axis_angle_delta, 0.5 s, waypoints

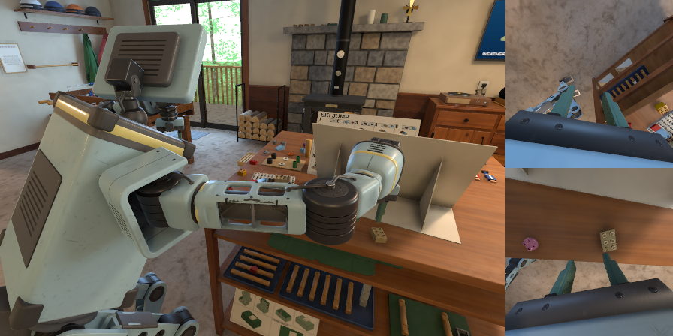R 557 -523 83, 0 0 -100, 60 -80 0, 50. L 397 287 147, 0 1 -100, 83 -56 0, 50. Base. Camera -125 -707 540, 65 63 -43, 69 -72 0

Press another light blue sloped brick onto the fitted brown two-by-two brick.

right position: 3.5 -3.5 -3.5; rotation: -0.04 -0.01 -1.00 9.5
left position: 0.0 0.0 0.0; rotation: -0.49 0.86 -0.12 0.1
base: 0.0 0.0 0.0
